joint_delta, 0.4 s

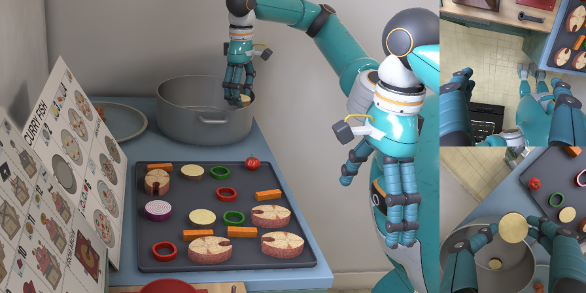R joints 116 118 -69 115 120 -104 -17, 350 -416 157, -8 8 -99, 70 71 0, 47, tips 0 -32 145, 12 31 146, -12 32 146. L joints 155 89 -86 113 -51 108 -28, 376 244 264, 0 0 -100, 0 -100 0, 126, tips 0 75 145, 12 -74 147, -12 -74 147. Torso joints 371. Base. Camera 776 783 651, -27 -85 -45, -96 26 8

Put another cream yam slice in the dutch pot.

R432549429414441561325485t500504499i500498500m500496499 L500500500500500501500500 B500500500
